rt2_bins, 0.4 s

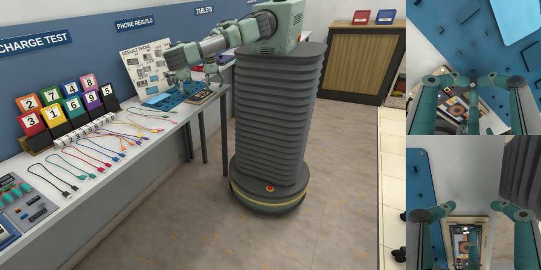R 353 107 834, 0 -10 -99, -87 50 -5, 73, tips 0 -45 146, 39 22 146, -39 22 146. L 457 260 837, 10 -2 -100, 99 -8 10, 16, tips 0 16 132, 14 -7 132, -14 -7 132. Base. Camera -327 1200 1310, 49 -68 -54, -84 -54 -8

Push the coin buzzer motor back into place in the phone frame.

0 129 127 128 128 128 128 123 128 128 128 128 128 128 128 128 128 128 128 128 128 128 128 253 128 128 128 128 128 128 128 128 128 128 128 128
